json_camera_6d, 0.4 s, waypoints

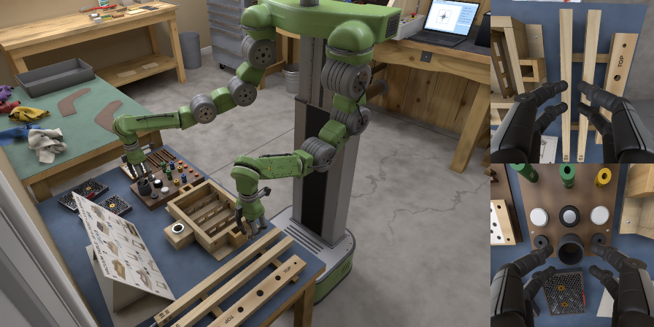R -441 56 1455, 7 80 60, 65 41 -63, 52, tips 18 -34 147, 18 34 147, -18 34 147, -18 -34 147. L 20 221 1118, 6 80 60, 65 42 -63, 12, tips 18 14 147, 18 -14 146, -18 -14 146, -18 14 146. Base. Camera 1663, -6 -80 -60
{"right": {"position": [-0.441, 0.056, 1.455], "rotation": [0.753, -0.438, 0.491, 0.654, 0.414, -0.633], "gripper": 0.052, "thumb": [0.018, -0.034, 0.147], "index": [0.018, 0.034, 0.147], "middle": [-0.018, 0.034, 0.147], "ring": [-0.018, -0.034, 0.147]}, "left": {"position": [0.020, 0.221, 1.118], "rotation": [0.753, -0.429, 0.499, 0.655, 0.417, -0.630], "gripper": 0.012, "thumb": [0.018, 0.014, 0.147], "index": [0.018, -0.014, 0.146], "middle": [-0.018, -0.014, 0.146], "ring": [-0.018, 0.014, 0.146]}, "base": [0.000, 0.000, 0.000]}

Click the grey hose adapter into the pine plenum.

{"right": {"position": [-0.444, 0.086, 1.478], "rotation": [0.750, -0.431, 0.502, 0.659, 0.415, -0.627], "gripper": 0.052, "thumb": [0.018, -0.034, 0.147], "index": [0.018, 0.033, 0.147], "middle": [-0.018, 0.034, 0.147], "ring": [-0.018, -0.034, 0.147]}, "left": {"position": [0.020, 0.221, 1.118], "rotation": [0.753, -0.429, 0.499, 0.655, 0.418, -0.630], "gripper": 0.013, "thumb": [0.018, 0.014, 0.147], "index": [0.018, -0.014, 0.147], "middle": [-0.018, -0.014, 0.147], "ring": [-0.018, 0.014, 0.147]}, "base": [0.000, 0.000, 0.000]}
